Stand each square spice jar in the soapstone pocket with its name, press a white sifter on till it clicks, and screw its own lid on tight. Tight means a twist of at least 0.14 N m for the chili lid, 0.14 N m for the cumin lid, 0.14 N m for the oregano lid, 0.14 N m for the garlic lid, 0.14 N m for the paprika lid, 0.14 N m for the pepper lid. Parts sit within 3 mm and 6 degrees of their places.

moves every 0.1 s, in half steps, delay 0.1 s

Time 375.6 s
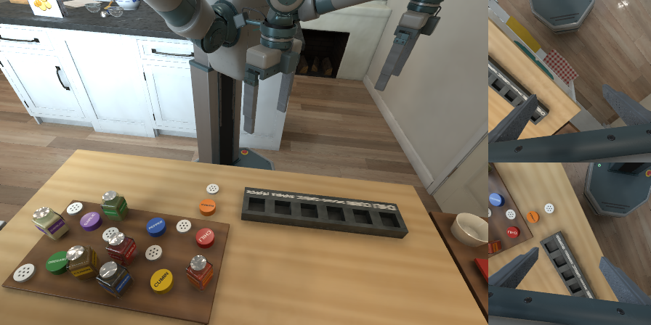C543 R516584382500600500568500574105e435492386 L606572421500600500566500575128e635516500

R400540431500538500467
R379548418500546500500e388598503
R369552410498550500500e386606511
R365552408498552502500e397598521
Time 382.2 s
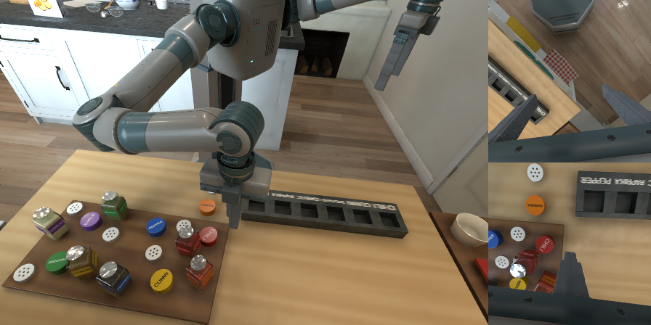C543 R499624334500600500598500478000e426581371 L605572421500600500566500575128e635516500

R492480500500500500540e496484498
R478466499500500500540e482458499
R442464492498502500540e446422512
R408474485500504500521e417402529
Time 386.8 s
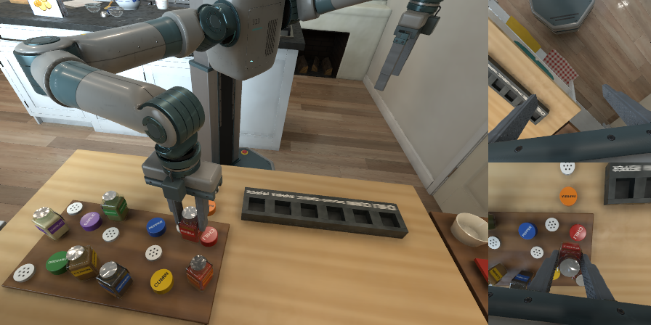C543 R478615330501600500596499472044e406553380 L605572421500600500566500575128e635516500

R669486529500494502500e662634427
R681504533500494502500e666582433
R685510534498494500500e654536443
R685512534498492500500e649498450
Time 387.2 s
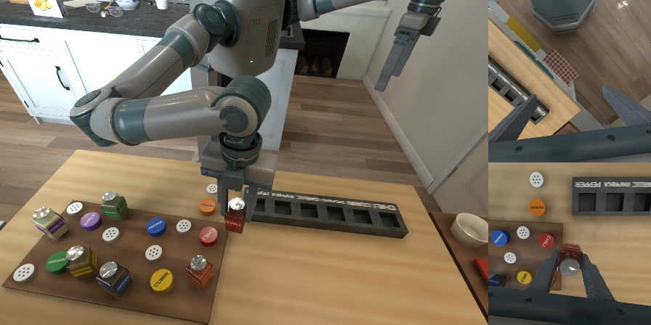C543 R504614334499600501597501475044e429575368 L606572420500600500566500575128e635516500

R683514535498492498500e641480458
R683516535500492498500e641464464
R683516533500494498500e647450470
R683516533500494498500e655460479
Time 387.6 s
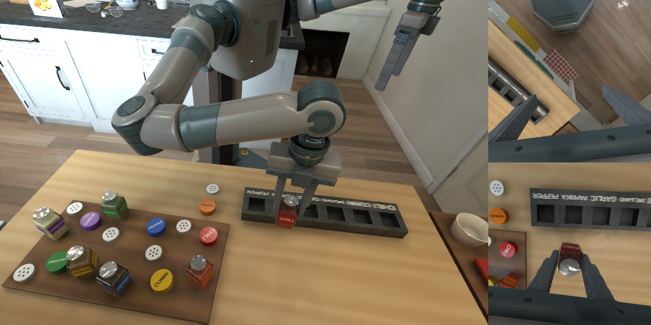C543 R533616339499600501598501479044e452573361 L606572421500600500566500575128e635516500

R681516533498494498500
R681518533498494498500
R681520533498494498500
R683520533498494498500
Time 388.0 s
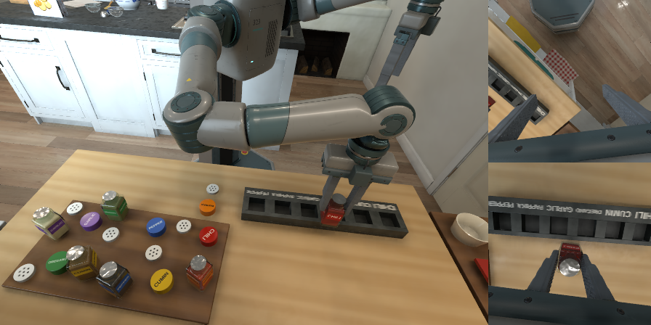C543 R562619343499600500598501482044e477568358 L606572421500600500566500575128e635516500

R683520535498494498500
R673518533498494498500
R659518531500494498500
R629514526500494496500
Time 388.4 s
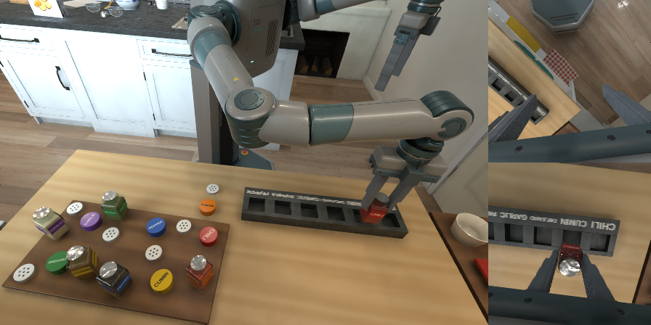C543 R591623348499600500599501485044e506568364 L606572421500600500566500575128e635516500

R597512521498494496500
R558508514
hold
hold
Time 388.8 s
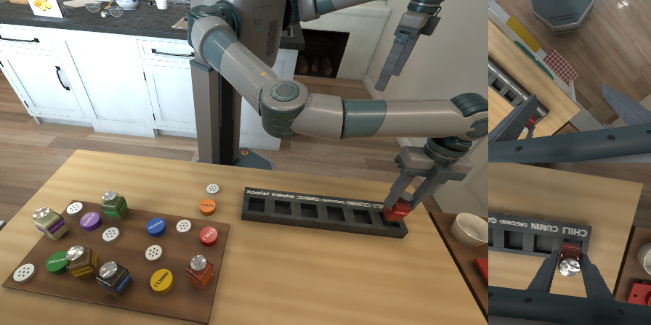C543 R606624351500600500599500488044e523567371 L606572421500600500566500575128e635516500

hold
hold
R500498502
hold
hold
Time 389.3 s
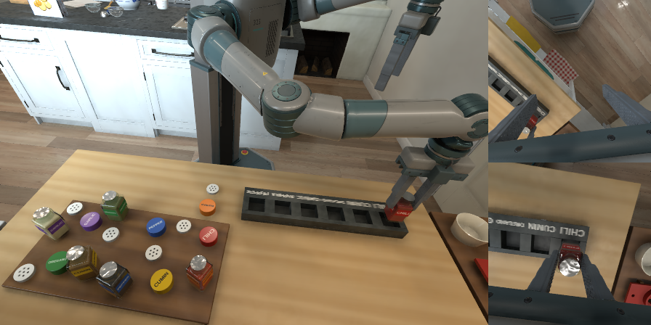C543 R607625351500600500599500488044e524567372 L606572421500600500566500575128e635516500

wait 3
R498496502
hold
hold
R498504502
R498514504
R498524504
R498530504
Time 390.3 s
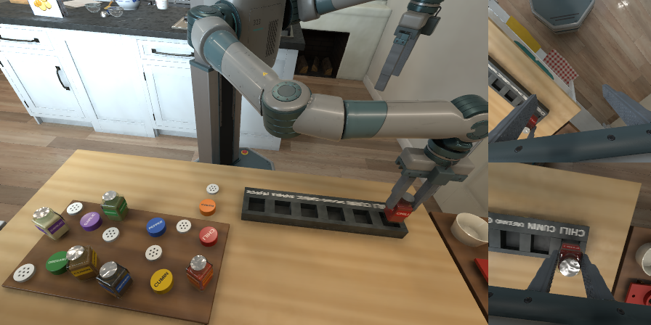C543 R607626351500600500599500488044e524567372 L606572421500600500566500575128e635516500

R500536502
R500538502
R500532502
R498522502
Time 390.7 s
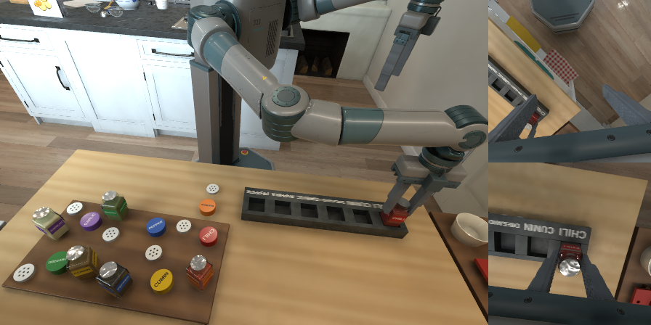C543 R607632351500600500599500488044e524570372 L606572421500600500566500575128e635516500

R498512504
hold
hold
hold
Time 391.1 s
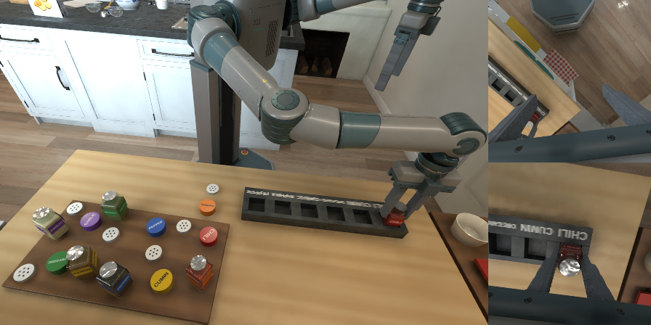C543 R607635351500600499599500488044e524572372 L606572421500600500566500575128e635516500

hold
R498500502502500502513
hold
hold
hold
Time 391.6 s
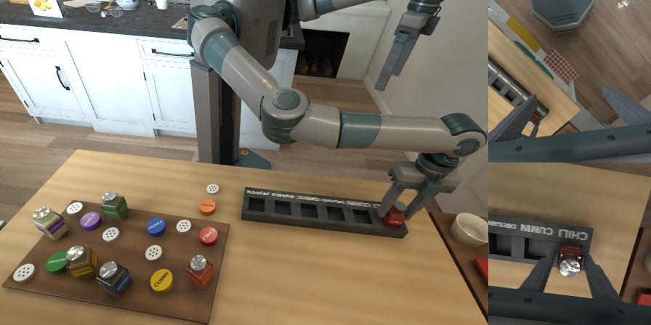C543 R607635351500600500599500488057e524572372 L606572421500600500566500575128e635516500

R498492502
R498470502
R498442502
R496400502
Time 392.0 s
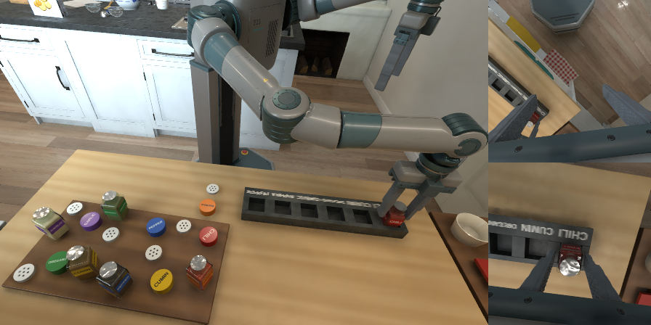C543 R607634351499600500599501488057e525572372 L606572421500600500566500575128e635516500

R488368500498502500500
R450364496500508500500
R406382487500516500500e421446456
R363424476500522500500e368454440 Le500502496
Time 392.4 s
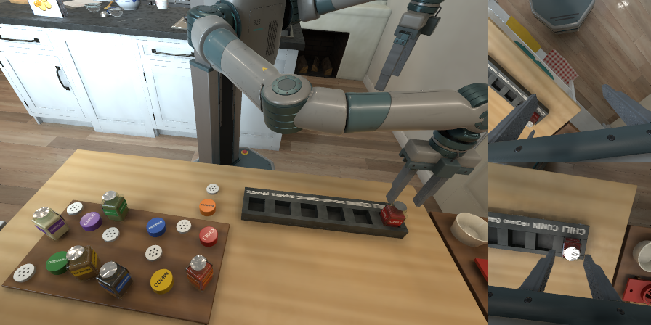C543 R605617350500600500599500487057e523563370 L606572421500600500566500575128e635516500

R335464471500526500500e340466439
R321494469502528500500
R315508472502530500500
R315512472502530502500
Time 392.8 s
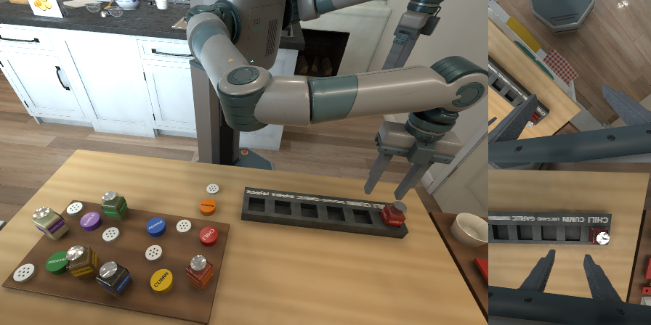C543 R582608346501600499597499474057e499557361 L605572421500600500566500575128e635515500

R315512472502530502500 L500498504
R317514469502530502500
R315514470502530502500
R315514470502530502500
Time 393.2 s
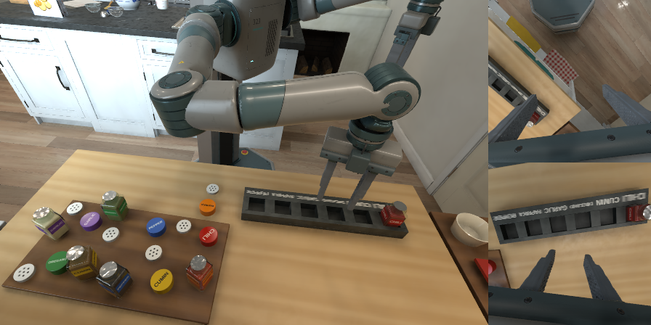C543 R553610340501600499591499459057e470559357 L605572421500600500566500575128e635515500

R315512470502530502500
R317510469502530500500
R317512469500530500500
R317510469500530502500
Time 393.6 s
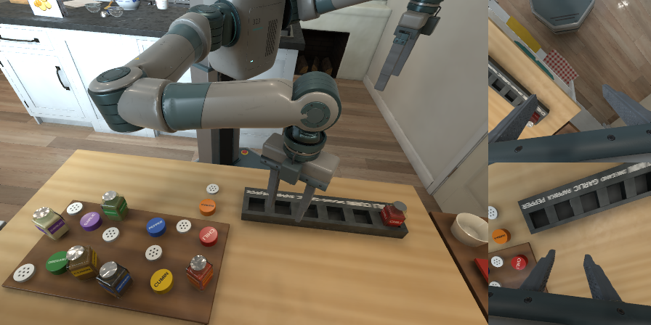C543 R523612335500600500583499444057e443559361 L605572421500600500566500575128e635516500

R317510469500530502500
R319510469500528502500
R319510469500528500500
R319510469500530500500
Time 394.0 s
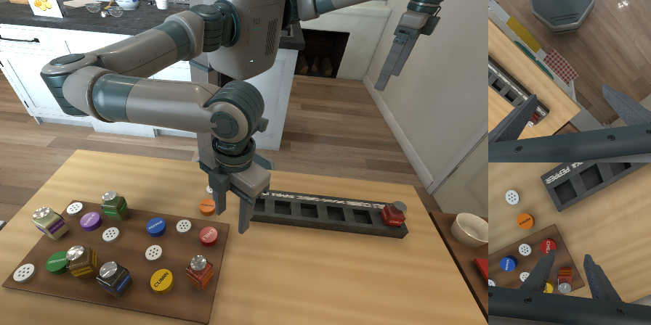C543 R494615330500600500573500431057e420557371 L605572421500600500566500575128e635516500

R317510469500530500500
R317510469500530502500
R317510469500530502500
R317510469500530502500e436482560
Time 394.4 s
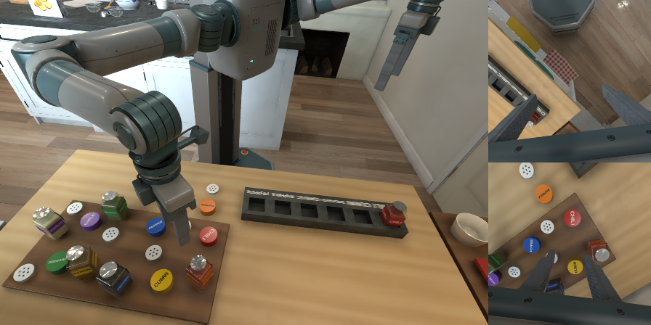C543 R465617324501600500561500420057e402553383 L605572421500600500566500575128e635516500

R319510469500530500500e444486558
R329510471498528500500
R343508475498528502500
R373506480498524502500
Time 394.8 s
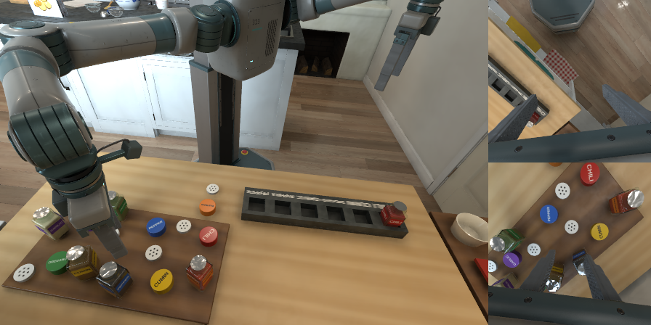C543 R436619319501600501547500412057e393550393 L605572421500600500566500575128e635516500

R406504487498518502500
R444502492
hold
hold
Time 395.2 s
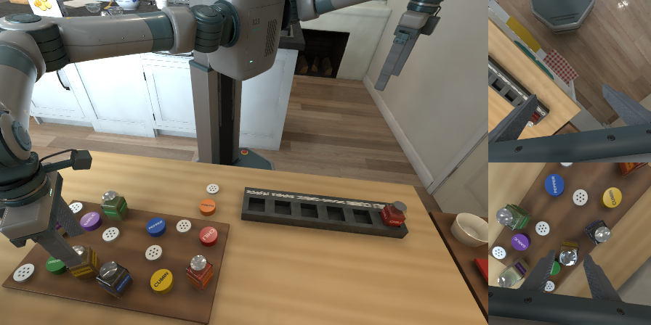C543 R419620316500600500537500407057e389548396 L605572421500600500566500575128e635516500

R496496502
hold
hold
R500514502500502500500
R500532502
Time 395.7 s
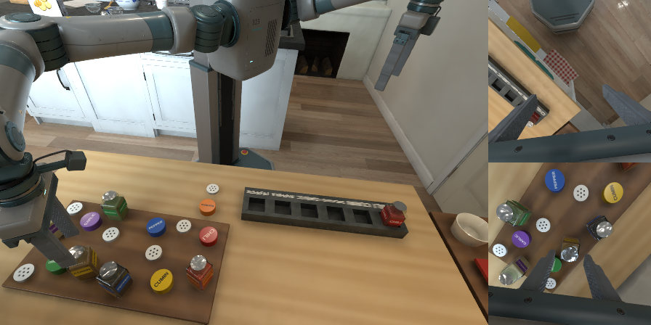C543 R418620316500600500536500407057e389548397 L605572421500600500566500575128e635516500

R500556502
R498570502500502500500
R500566504
R500550504
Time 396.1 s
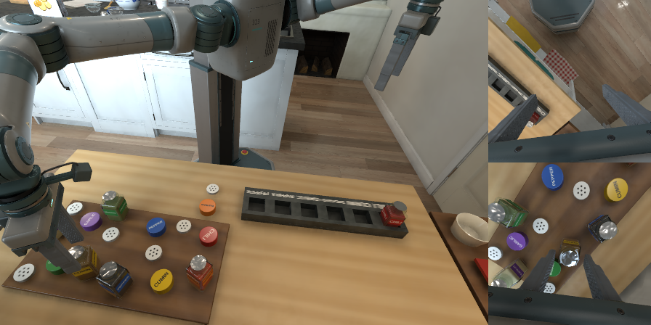C543 R418628316500600500535500406057e390549396 L605572421500600500566500575128e635516500

R500528504
hold
R500502502
hold
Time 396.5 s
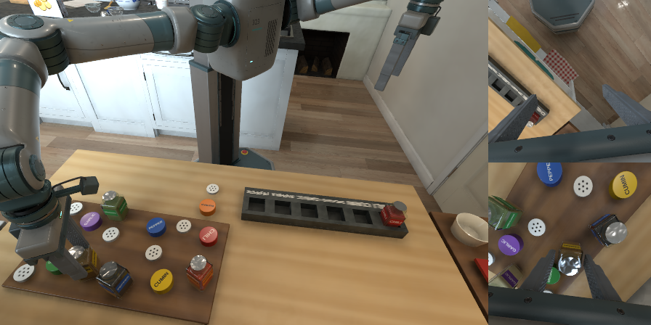C543 R418634316500600500535500406057e390549395 L605572421500600500566500575128e635516500

hold
R500498502500500500460
R500498502500500500460
R500498504500500500460
R500496504500500500490
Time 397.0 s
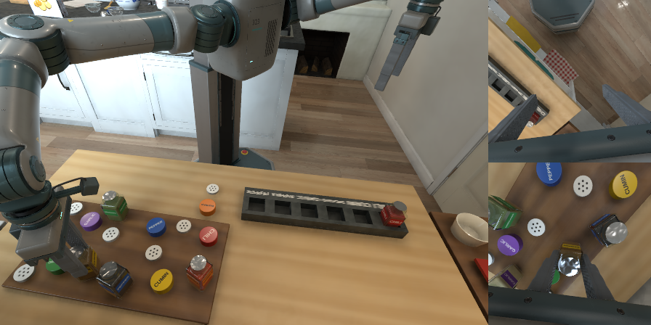C543 R418635316500600500535500406044e390549395 L605572421500600500566500575128e635516500

R500484504500500500490
R500458502500500500490e498506502
R500420502
R500378502500496500500
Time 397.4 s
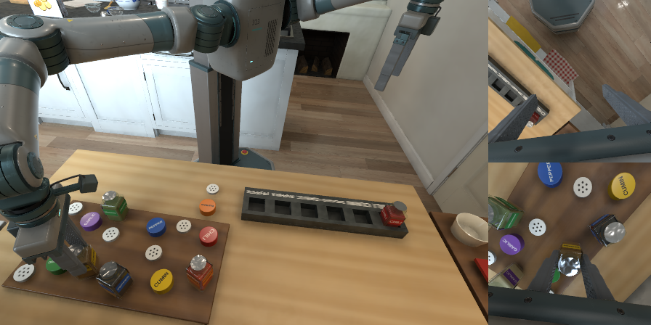C543 R418632316500600500535500406044e390549395 L605572421500600500566500575128e635516500

R520358509500492500500
R557358516500484500500
R601392525500478500500
R639438534500472500500
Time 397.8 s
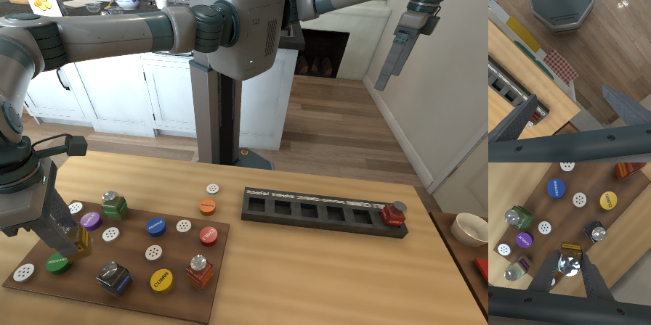C543 R422611317500600500540500408044e389548396 L605572421500600500566500575128e635516500

R663478539500470500500
R675504541500468500500
R677514543502468500500
R679518543502468498500
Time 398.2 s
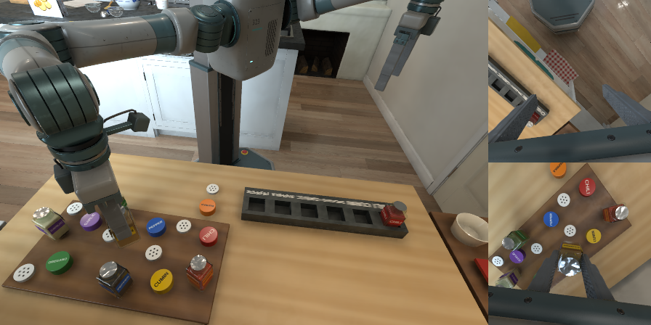C543 R448607322499600499554500416044e395549390 L606572421500600500566500575128e635516500

R679520545502468498500
R679520545500468498500
R681518545500468498500e602534425
R679518545500468500500e614530425
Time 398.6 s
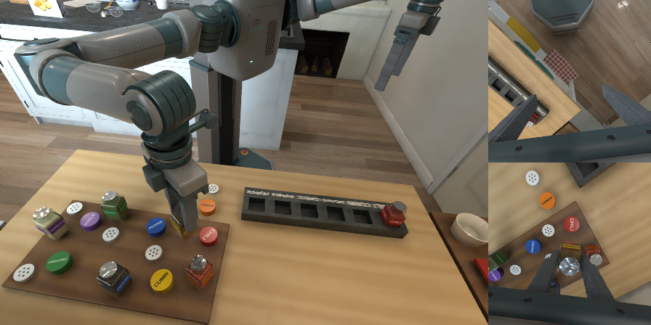C543 R477611328500600500568500427044e407554379 L605572421500600500566500575128e635516500

R679518543500468500500
R679518543500468500500
R679518543500468498500
R681518543500468498500
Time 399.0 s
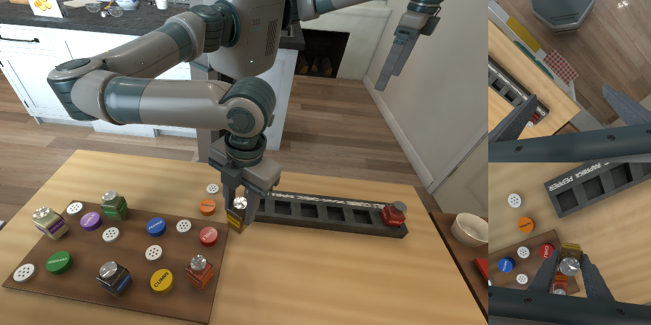C543 R505614335499600500580501440044e425559368 L606572421500600500566500575128e635516500

R679518543498468498500
R679518545498468498500
R679520545498468498500
R679520545500468498500
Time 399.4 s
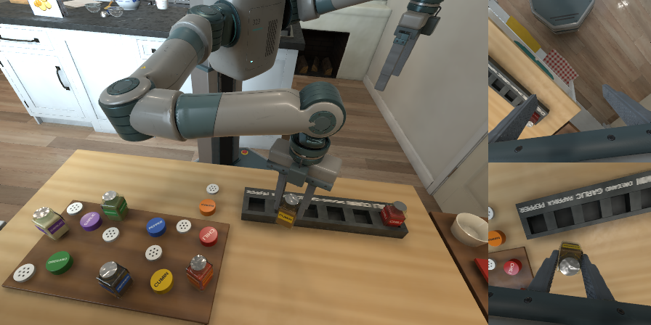C543 R534618341500600500589500455044e449564360 L606572421500600500566500575128e635516500

R679518543500468498500
R679518543500468498500
R675516543498470498500e671506515
R665516541498470500500
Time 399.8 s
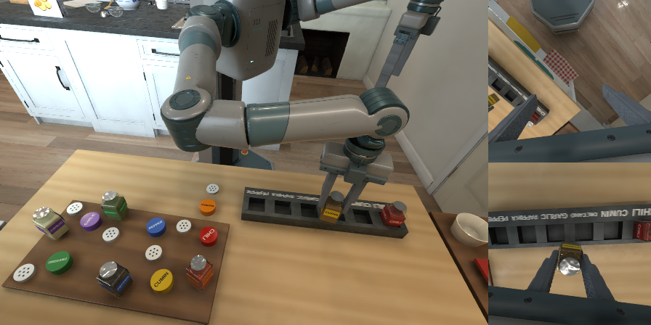C543 R563622347500600501596501472044e477567358 L606572421500600500566500575128e635516500

R641512536498472498500
R609510527498478498500
R573504518498484498500
hold
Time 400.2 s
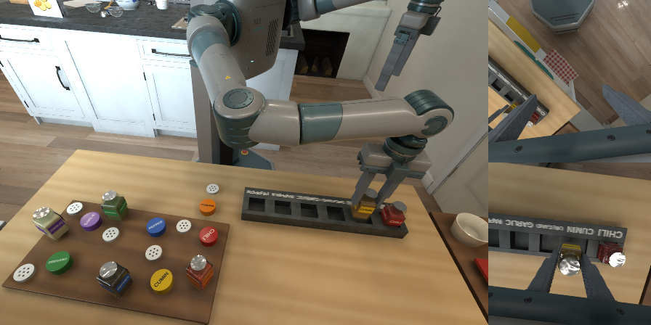C543 R585624352499600501599501486044e500567362 L606572421500600500566500575128e635515500

R514498506
hold
R500498502
hold
hold
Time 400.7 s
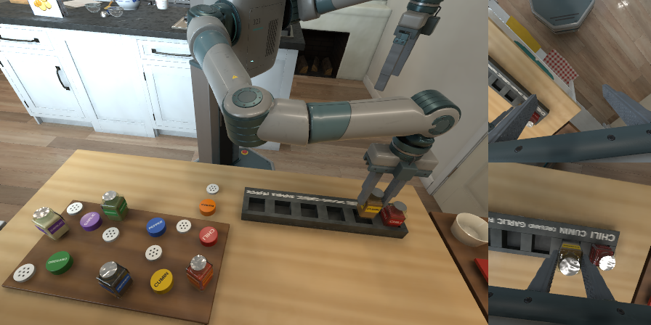C543 R588625353500600500599500489044e504567363 L605572421500600500566500575128e635515500

R500504502
R502512502
R502522502
R502530502
R500536502
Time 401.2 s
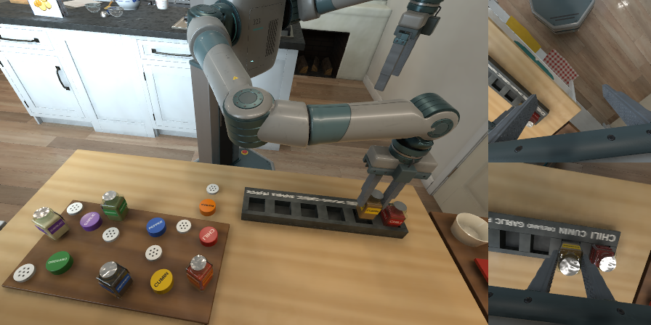C543 R589627353500600500599500489044e505568363 L605572421500600500566500575128e635515500

R500538502
R498532504
R500522504
R500510502
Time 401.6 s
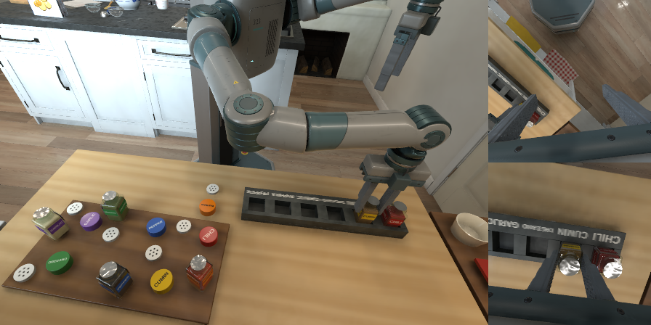C543 R589633352500600500599500489044e504571364 L605572421500600500566500575128e635515500

hold
hold
hold
R498498502500500500513
hold
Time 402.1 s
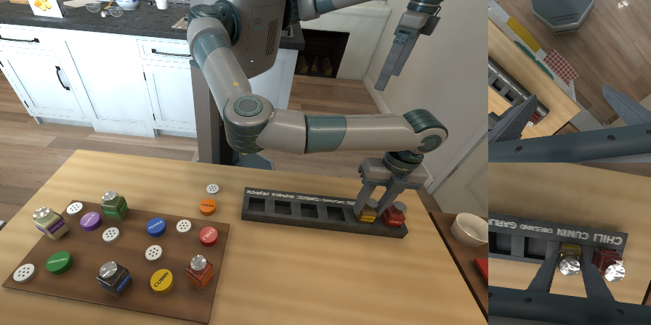C543 R589635352500600500599500489044e504572364 L605572421500600500566500575128e635515500

hold
R500498504
R500486504
R500464504
R498426502
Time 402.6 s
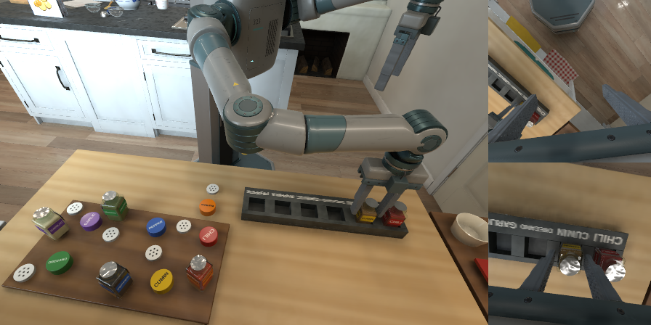C543 R589635352500600500599500489057e504572364 L605572421500600500566500575128e635515500

R496388502
R470378503
R424398504
R378432504
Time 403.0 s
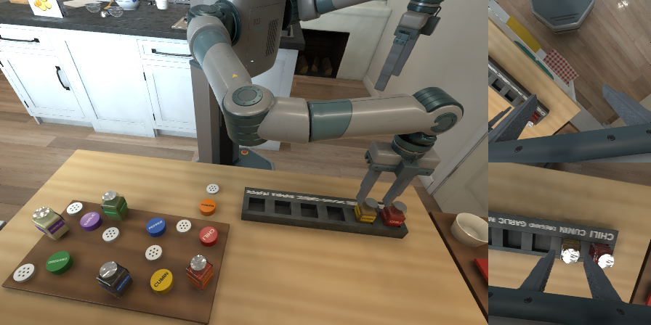C543 R588621352500600500599500489057e504565363 L606572421500600500566500575128e635515500

R346466503
R330488501
R324500503
R322502503
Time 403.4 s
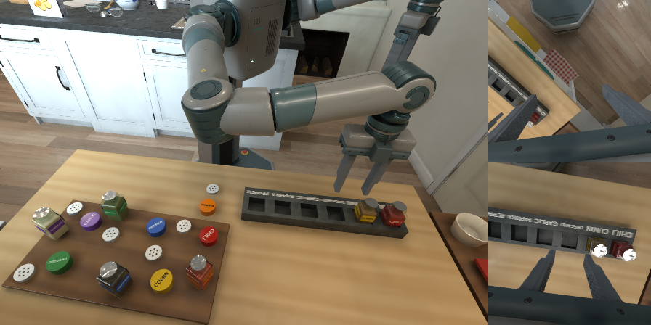C543 R567612352501600499599499489057e483563358 L605572421500600500566500575128e635515500

R322504505
R322504505
R322504505
R322504503
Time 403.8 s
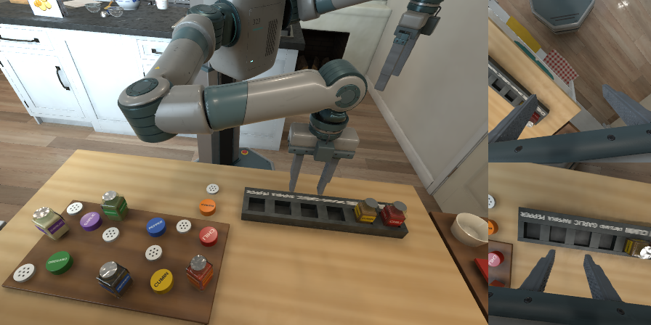C543 R539613353501600499599499489057e455563359 L605572421500600500566500575128e635516500

R322504505
R322504503
R322504505500502502500
R322504505
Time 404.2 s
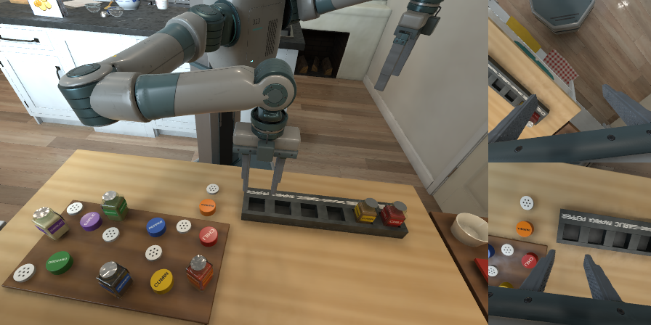C543 R510614353501600500599499489057e427560367 L605572421500600500566500575128e635516500

R324502505
R324502505e363458606
R324502503e375458614
R324502503
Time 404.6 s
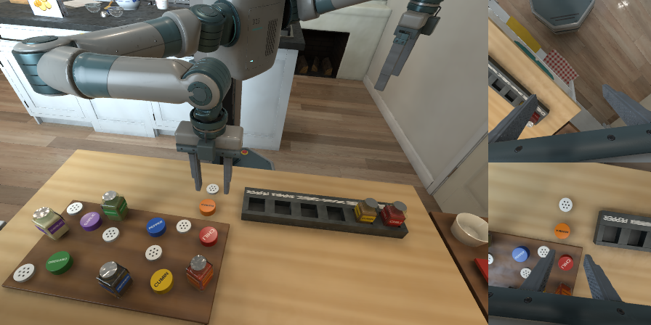C543 R482615353500600500599500488057e402552383 L605572421500600500566500575128e635516500

R326502503
R326504505
R324504505
R330506503e437470610
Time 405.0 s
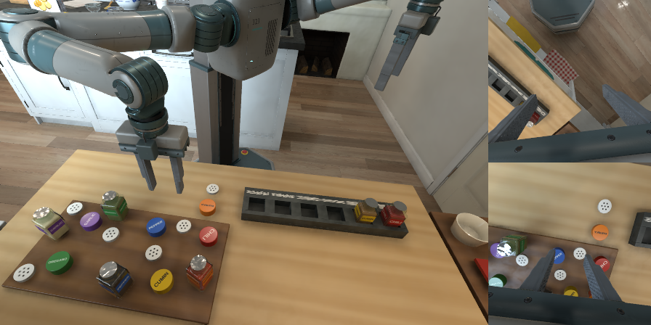C543 R454616353500600500599500488057e385546403 L605572421500600500566500575128e635516500

R342510503e449480598
R368514504e462490577
R402518503
R436518504
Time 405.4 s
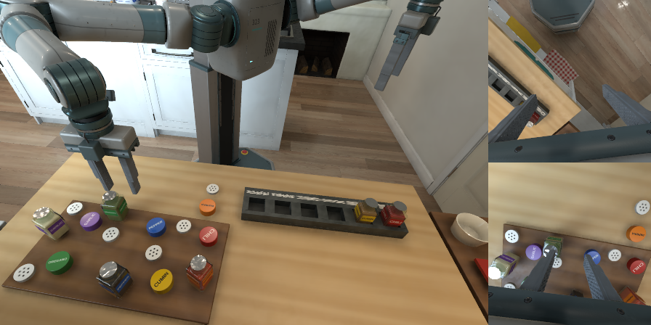C543 R429618353500600500599500488057e375542420 L605572421500600500566500575128e635516500

hold
hold
hold
hold
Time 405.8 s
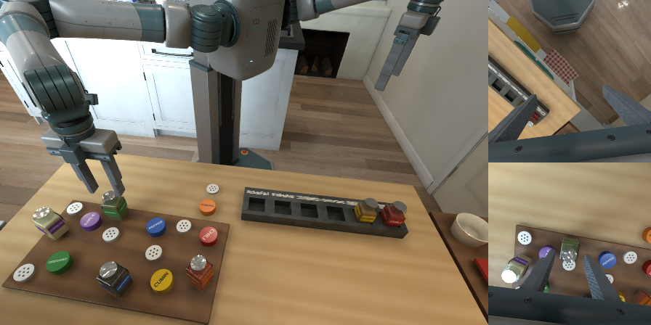C543 R421620354500600500599500488057e374541424 L605572421500600500566500575128e635516500

hold
R500514502
R500532502
R500556502
R498570502
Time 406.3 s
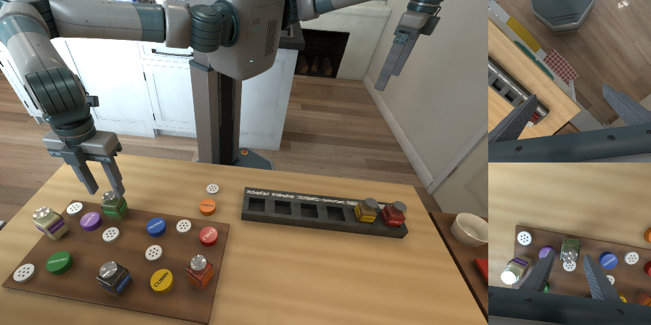C543 R421622354500600500599500488057e374541424 L605572421500600500566500575128e635516500

R500564502e506514484
R500550502e504512488
R500528502e502514492
Re502506494
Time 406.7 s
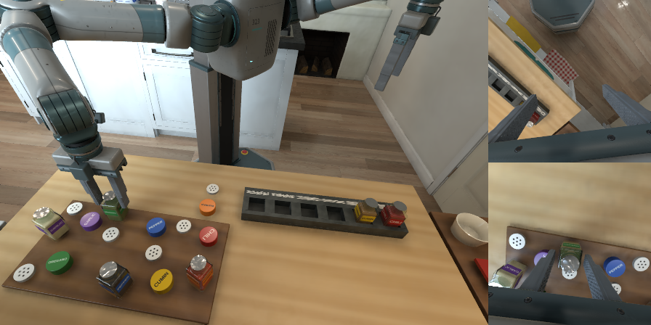C543 R421633353500600500599500488057e374543422 L605572421500600500566500575128e635516500

hold
hold
hold
R500498502500500500460
